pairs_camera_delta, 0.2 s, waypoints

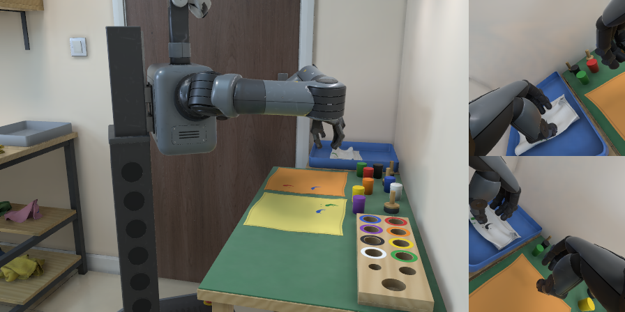R 308 -40 1440, 8 96 29, 100 -7 -4, 28, tips 17 25 123, 26 69 125, 6 69 125, -15 70 121. L 355 -83 1604, 7 96 28, -98 2 18, 29, tips 17 -24 123, 26 -70 125, 6 -70 124, -15 -70 121. Base. Camera 1220, -1 -97 -26

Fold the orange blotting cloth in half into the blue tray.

R: position x=-29 y=+11 z=-33 rotation rx=-0.8 ry=+1.7 rz=+1.2 grip=-1 index index_x=+0 index_y=+0 index_z=+0 middle middle_x=+0 middle_y=+0 middle_z=+0 ring ring_x=+0 ring_y=+0 ring_z=+0 | L: position x=-27 y=+12 z=-34 rotation rx=-0.8 ry=+2.2 rz=+1.4 grip=-1 thumb thumb_x=+0 thumb_y=-1 thumb_z=+0 index index_x=+0 index_y=+0 index_z=+0 middle middle_x=+0 middle_y=+0 middle_z=+0 ring ring_x=+0 ring_y=+0 ring_z=+0 | base forward=+0 left=+0 turn_left=+0.0
